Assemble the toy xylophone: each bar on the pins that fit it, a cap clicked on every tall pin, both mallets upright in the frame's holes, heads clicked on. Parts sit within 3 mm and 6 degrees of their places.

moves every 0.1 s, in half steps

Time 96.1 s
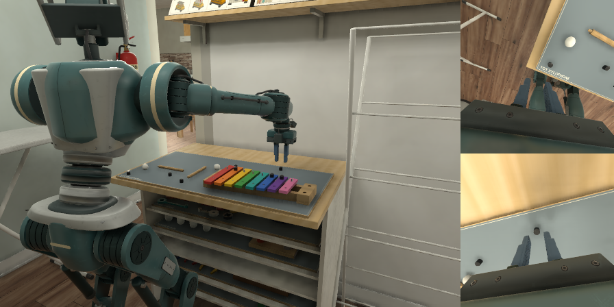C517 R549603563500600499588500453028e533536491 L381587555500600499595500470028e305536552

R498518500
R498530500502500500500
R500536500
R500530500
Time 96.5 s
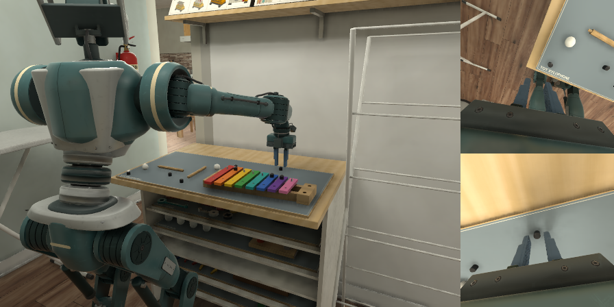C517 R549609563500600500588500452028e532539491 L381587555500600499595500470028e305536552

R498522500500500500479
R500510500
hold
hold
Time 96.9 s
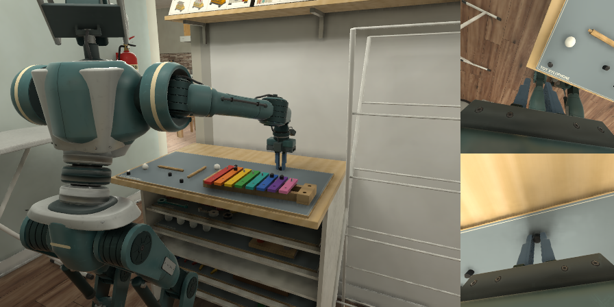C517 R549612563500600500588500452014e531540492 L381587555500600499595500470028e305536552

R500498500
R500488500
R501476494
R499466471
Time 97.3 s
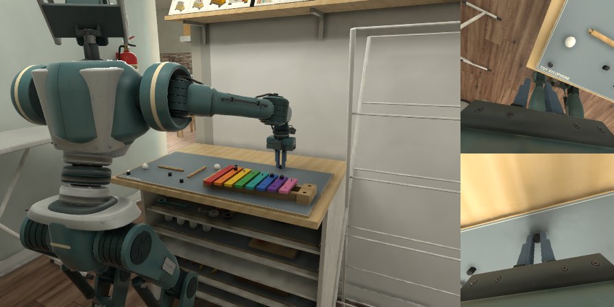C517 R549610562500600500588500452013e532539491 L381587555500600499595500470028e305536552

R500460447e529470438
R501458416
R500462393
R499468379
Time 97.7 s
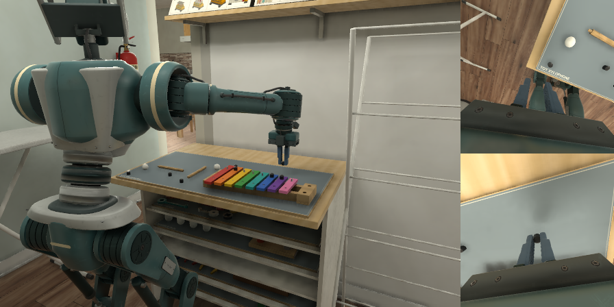C517 R549601545501600500588499453013e539532471 L381587555500600499595500470028e305536552

R498472375
R498478375499500502500
R499482379
R499490391
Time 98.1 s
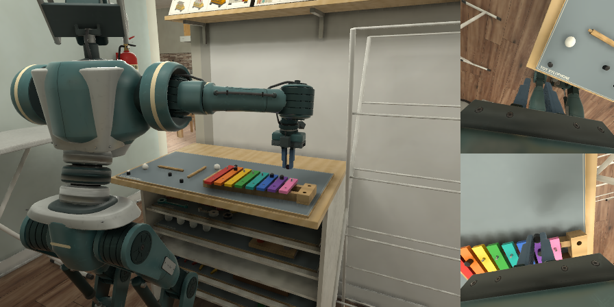C517 R549595518501600500588500452013e539526445 L381587555500600499595500470028e305536552

R500498412
R501506442
R501512467
R501508487
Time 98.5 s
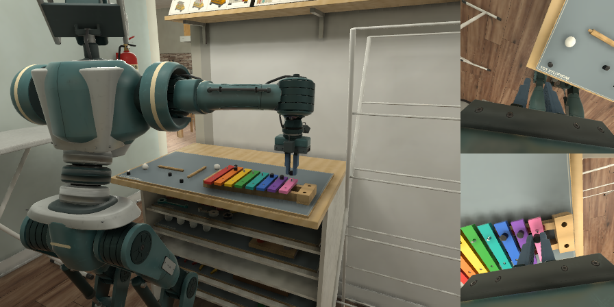C517 R550596504500600500588500452013e536522433 L381587555500600499595500470028e305536552

hold
R500500500
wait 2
R500502502
R503506503
R503508505
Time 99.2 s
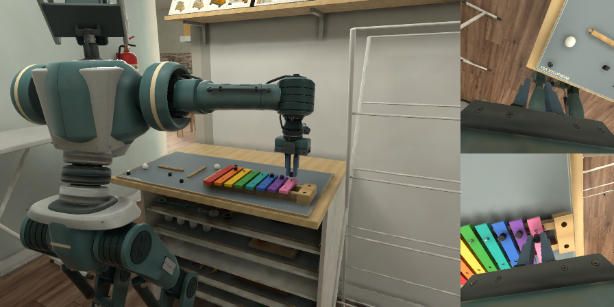C517 R550597504500600500588500453013e536522433 L381587555500600499595500470028e305536552

R503508505
R503510505
R503512503
R500512500
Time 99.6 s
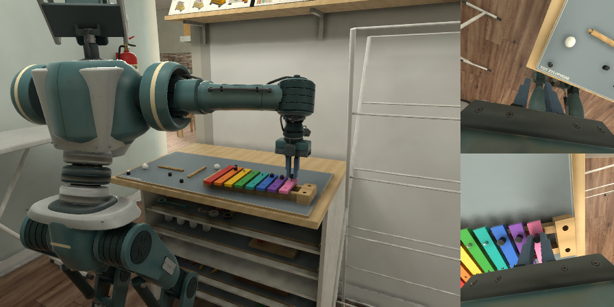C517 R550599505500600500588500453013e537523435 L381587555500600499595500470028e305536552

R500510498
R500510500
R500512500
R500512500
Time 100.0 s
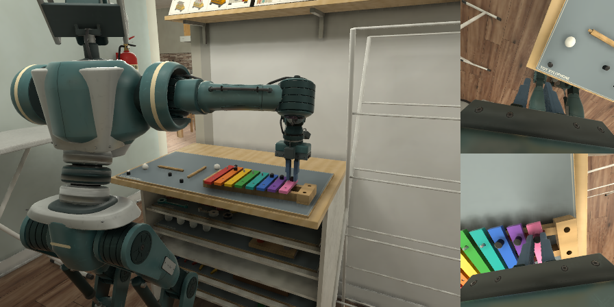C517 R550601505500600500588500453013e537523435 L381587555500600499595500470028e305536552

R500514500
R500518500
R502502500
hold
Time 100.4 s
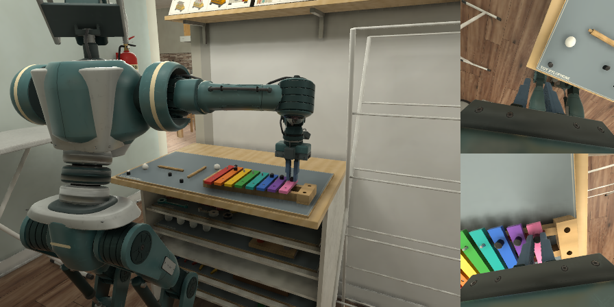C517 R550602505500600500588500453013e537523435 L381587555500600499595500470028e305536552

R500502500
hold
hold
hold
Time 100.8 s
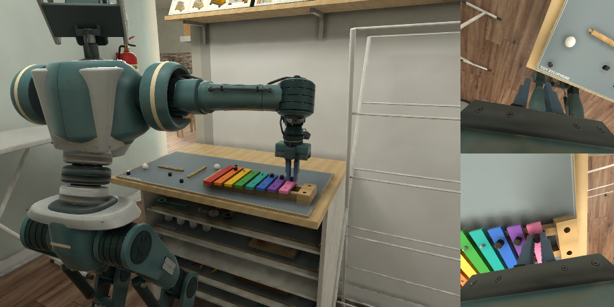C517 R550602505500600500588500452013e537523435 L381587555500600499595500470028e305536552

R500502500500500500510
hold
hold
hold
hold
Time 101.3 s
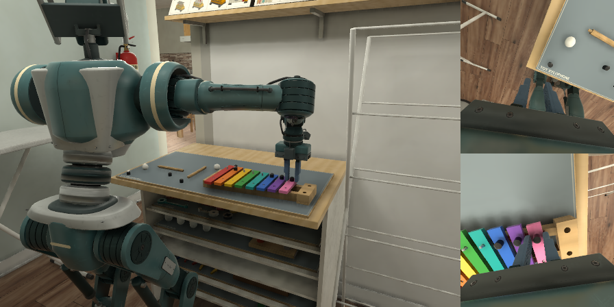C517 R550602505500600500588500452023e537523435 L381587555500600499595500470028e305536552

R500490500498500500500
R500478500498500500504
R494470508
R486464520
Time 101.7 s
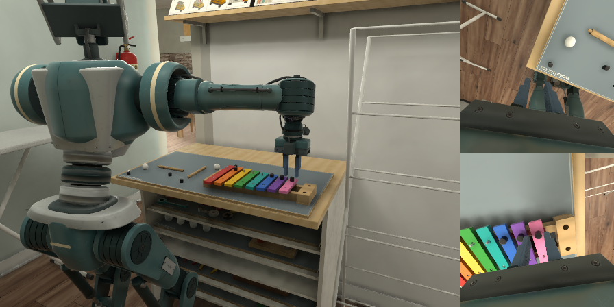C517 R549597506500600499588499452027e537523435 L381587555500600499595500470028e305536552

R471470544
R452482569
R438492588
R430498598
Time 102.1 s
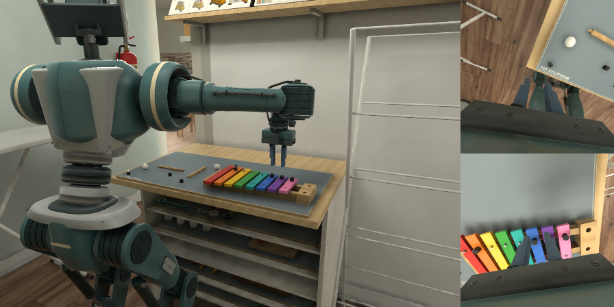C517 R538593522500600499588499453027e540527446 L381587555500600499595500470028e305536552

R427504603
R426508606
R426512604e491522611
R424516606e481520613
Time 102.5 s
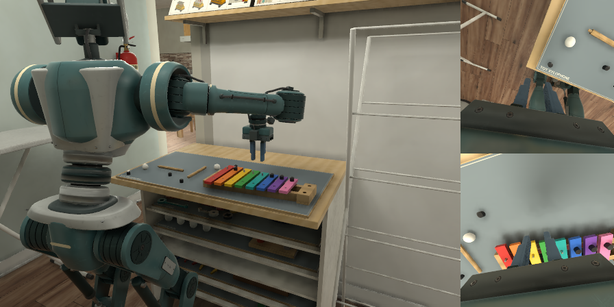C517 R522595545500600499588499452027e539533470 L381587555500600500595500470028e305536552

R426518604e472520609
R429522601500500502500
R437524591
R447524574
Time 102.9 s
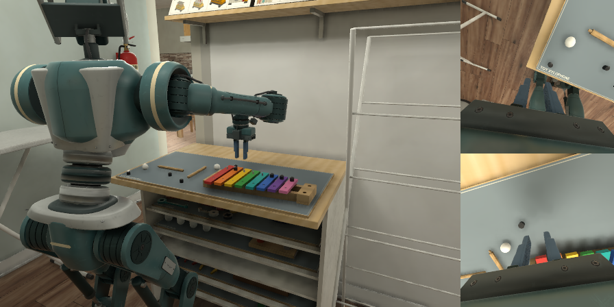C517 R506600566499600498588500452027e531538493 L381587555500600499595500470028e305536552

R463524552
R480520529
R491514512
hold
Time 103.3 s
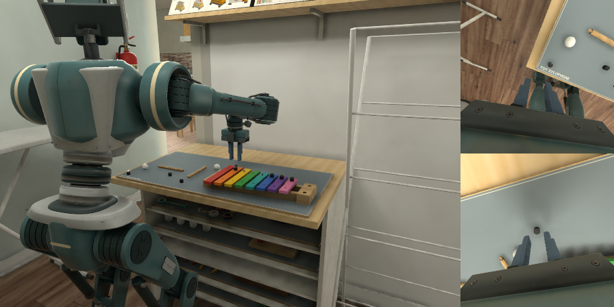C517 R502604572499600499588500452027e526540501 L381587555500600499595500470028e305536552

hold
hold
hold
R500508502
R500516502502500500500
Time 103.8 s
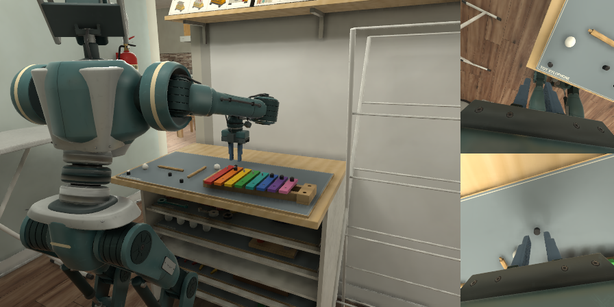C517 R502605572499600499588500452027e526540501 L381587555500600499595500470028e305536552

R500528500
R502534500501500498500
R500530502
R500522502500500500479
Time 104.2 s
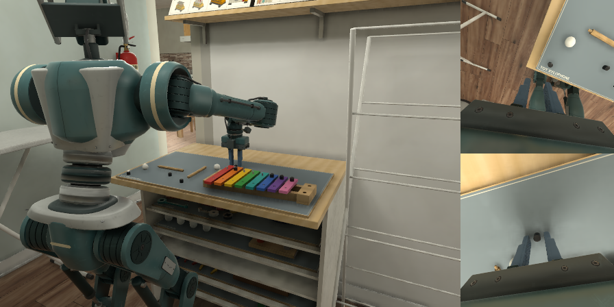C517 R502611572500600500588500452027e525543501 L381587555500600499595500470028e305536552

R500510500
hold
hold
hold
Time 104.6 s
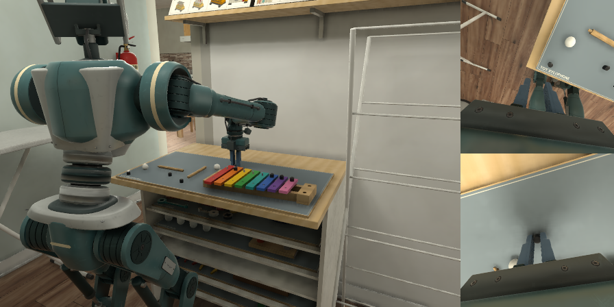C517 R502612572500600500588500452014e525544502 L381587555500600499595500470028e305536552

R502490500
R503476495
R511464475
R519460450
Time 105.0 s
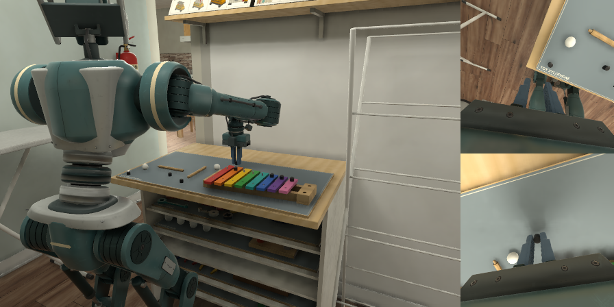C517 R504606568500600500588500452014e527542499 L381587555500600499595500470028e305536552

R532460425
R541462404
R547466393
R547472386
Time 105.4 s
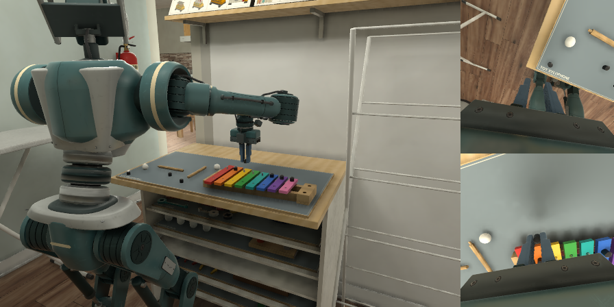C517 R513598547500600501588500452014e537536479 L381587555500600499595500470028e305536552

R547478386
R546484391
R539490405
R533498420
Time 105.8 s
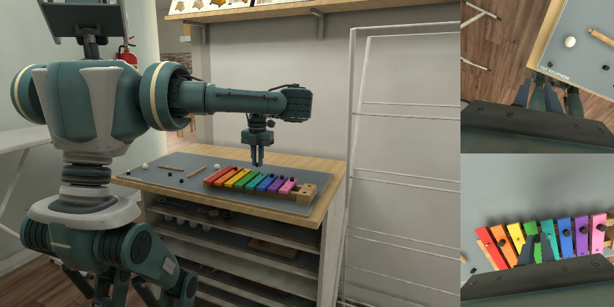C517 R523595525500600500588500452014e540530454 L381587555500600499595500470028e305536552

R521506448
R512510473
R506508488
hold
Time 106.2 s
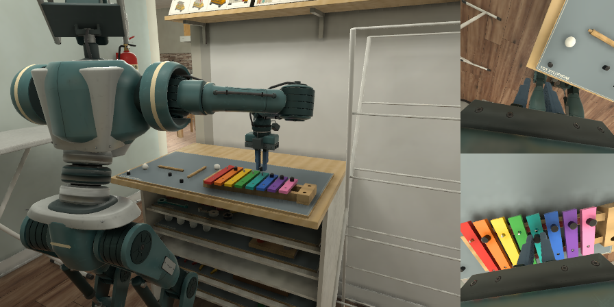C517 R525596519500600500588500452014e540527447 L381587555500600499595500470028e305536552

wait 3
R500502502
R503504505500500502500
R504508507
R504508507500500502500
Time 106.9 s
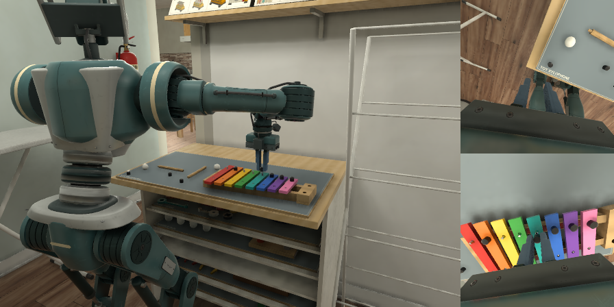C517 R526597520499600500588501452014e540528447 L381587555500600499595500470028e305536552

R503508505
R503510503500502502500
R502512500
R500512500
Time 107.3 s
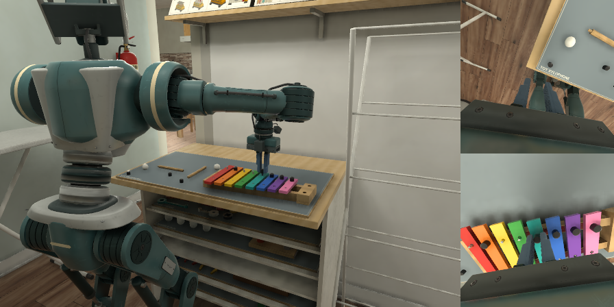C517 R526600521498600500588502452014e540528448 L381587555500600499595500470028e305536552

R500510500
R500510500
R500512500
R500512500
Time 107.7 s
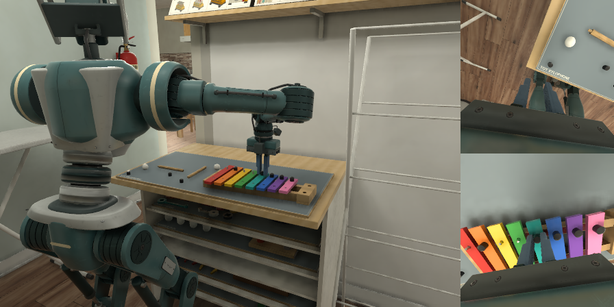C517 R526601521498600500588502452014e540529449 L381587555500600500595500470028e305536552

R500518500
R502520500
R502502500
hold
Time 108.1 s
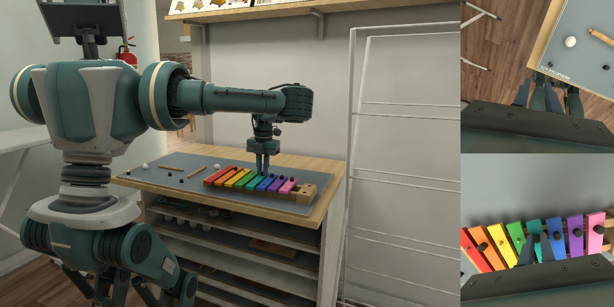C517 R526602521498600500588502452014e540529449 L381587555500600499595500470028e305536552

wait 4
R500500500
hold
hold
hold
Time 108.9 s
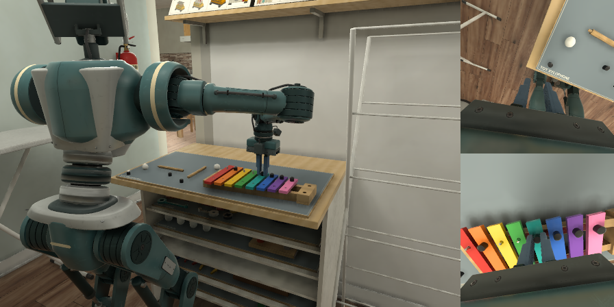C517 R526602521498600500588502452014e540529449 L381587555500600499595500470028e305536552

R500500500500500500510
R500500500500500500509
hold
hold
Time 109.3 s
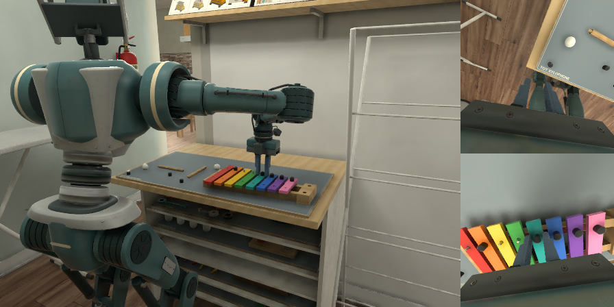C517 R526602521498600500588502452023e540529448 L381587555500600499595500470028e305536552

R500496500
R500486500
R496476501500500500505
R485468506
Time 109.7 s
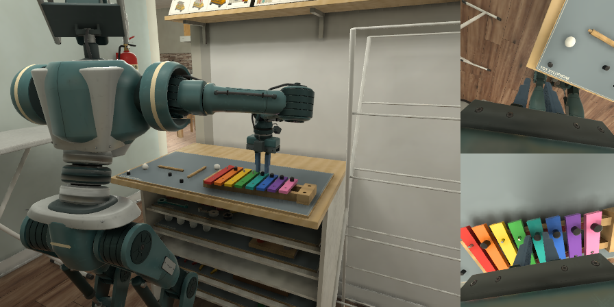C517 R526599521498600500588502452023e540528448 L381587555500600499595500470028e305536552

R466468512
R436476523
R407486534
R392494539
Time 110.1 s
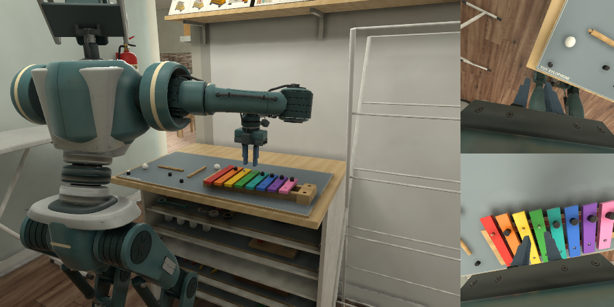C517 R513593525498600500588501452028e540530455 L381587555500600499595500470028e305536552

R382500540
R380504540500500498500e486530606
R378506541e475530615
R379508543e464530617
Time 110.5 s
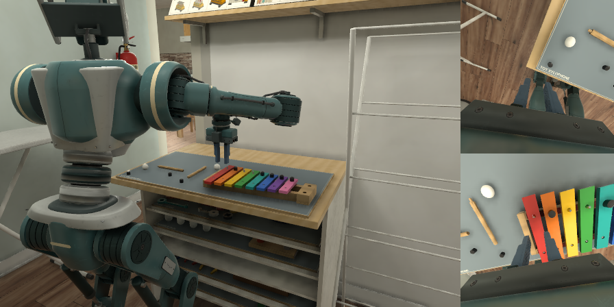C517 R486594534500600500588500452028e537537478 L381587555500600500595500470028e305536552

R380512542
R382514542
R380516542
R380520540500498500500
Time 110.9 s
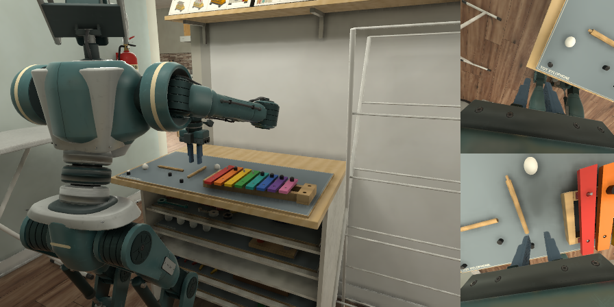C517 R460597543500600500587500452028e523544503 L381587555500600499595500470028e305536552

R388522538
R403522533500500500500
R426520525
R453520517
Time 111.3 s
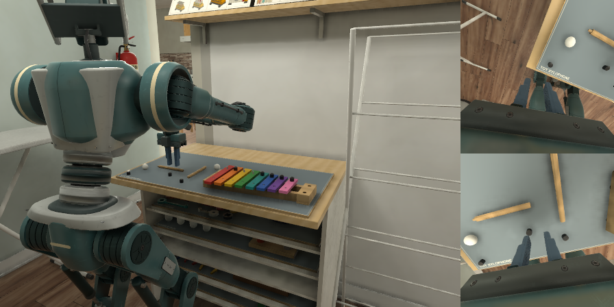C517 R438601550500600499588499452028e506550518 L381587555500600499595500470028e305536552

R478516509
R493508504
R498502500
hold
hold
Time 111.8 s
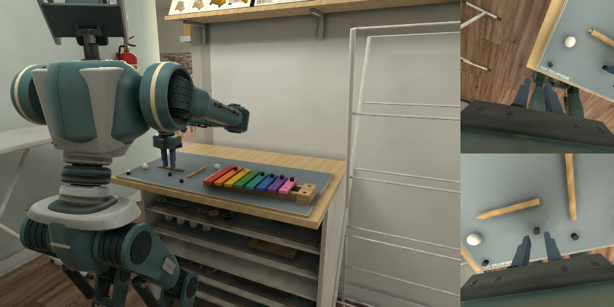C517 R435603551500600500588500452028e503551519 L381587555500600499595500470028e305536552

hold
R500508500
R500518500
R498528500
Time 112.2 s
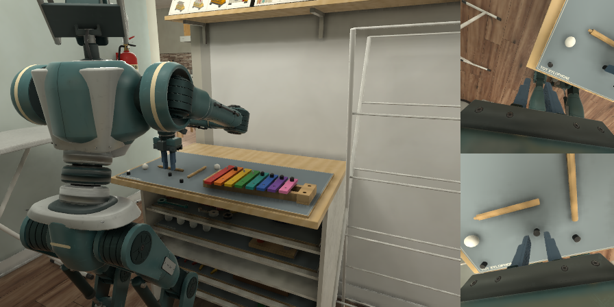C517 R435606551500600500588500452028e503552519 L381587555500600499595500470028e305536552

R499534502
R500530500
R500520500500500500479
R500510500
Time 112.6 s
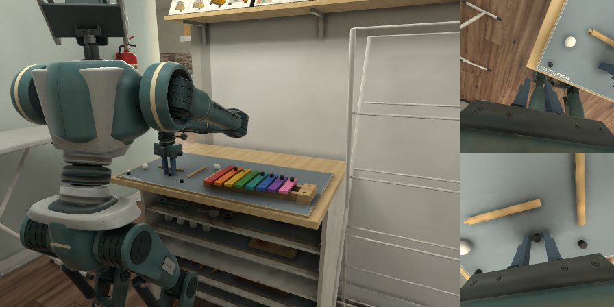C517 R435612552500600499588500452022e502554518 L381587555500600499595500470028e305536552

R500504500
hold
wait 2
R500498500
R502486500
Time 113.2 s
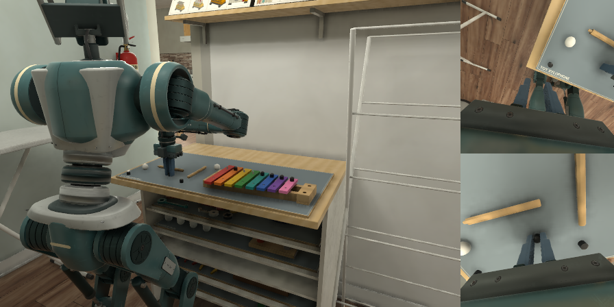C517 R435612551500600499588500452014e502555518 L381587555500600499595500470028e305536552

R508474498
R531464491
R558460482e551470474
R588460471
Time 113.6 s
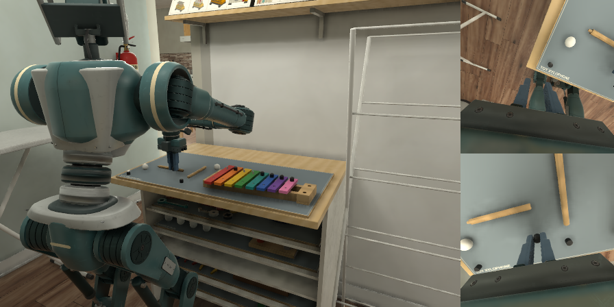C517 R442605549500600500588500452014e509550515 L381587555500600499595500470028e305536552

R609462464
R620466462
R620472462
R625476463
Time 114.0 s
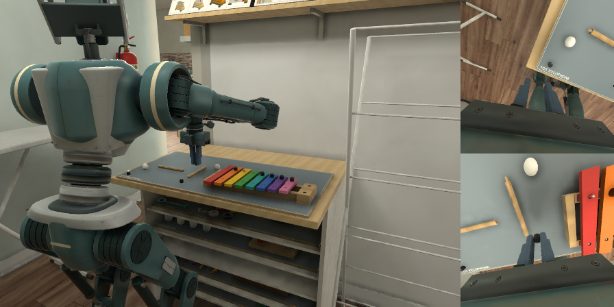C517 R467597542500600500588500452014e528543497 L381587555500600499595500470028e305536552

R626480460
R624486461
R620492462
R609498466
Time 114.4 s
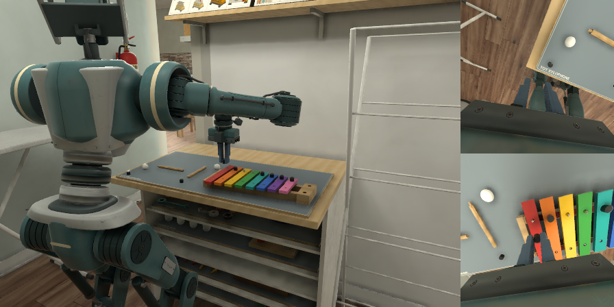C517 R495594533500600500588500452014e539536472 L381587555500600499595500470028e305536552

R590506473
R558512482
R531516491
R514512497
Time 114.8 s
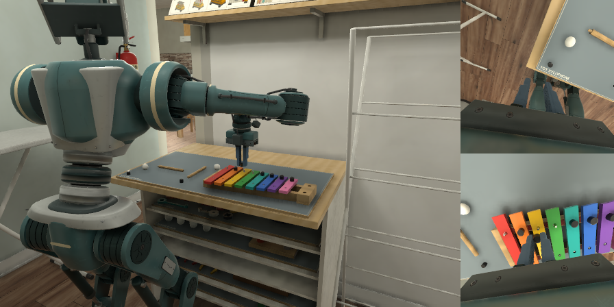C517 R509596529500600499588500452014e540533461 L381587555500600499595500470028e305536552

hold
hold
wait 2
R500502502
R501504504
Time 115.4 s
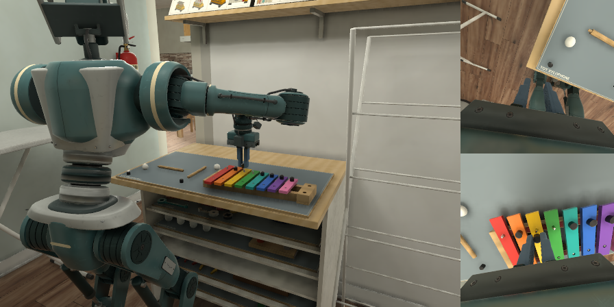C517 R509597529500600500588500452014e540533461 L381587555500600499595500470028e305536552

R503508505
R503508505
R503510505
R501510504
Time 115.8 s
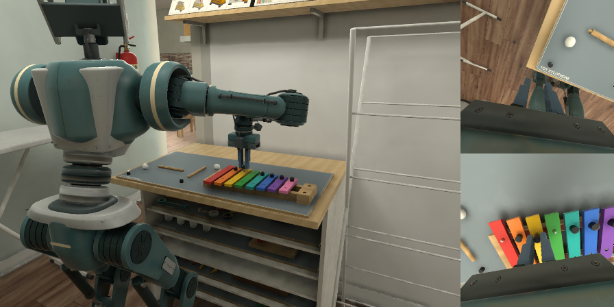C517 R510599530500600499588500452014e540534462 L381587555500600499595500470028e305536552

R500510500
R500510500
R500512500
R500512500
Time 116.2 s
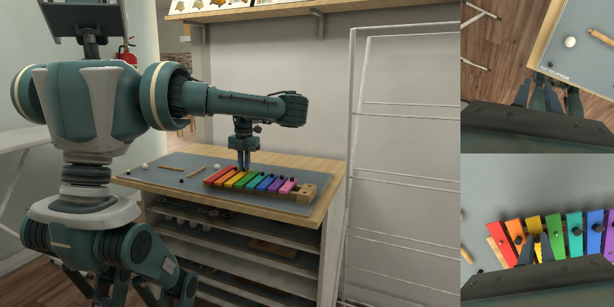C517 R510601531500600499588500452014e540535463 L381587555500600499595500470028e305536552

R500512500
R500514500
R500518500
R500502500
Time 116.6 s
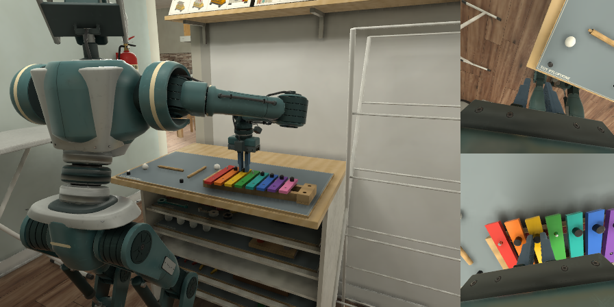C517 R510602531500600500588500452014e540535463 L381587555500600500595500470028e305536552

hold
hold
hold
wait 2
R500502500500500500510
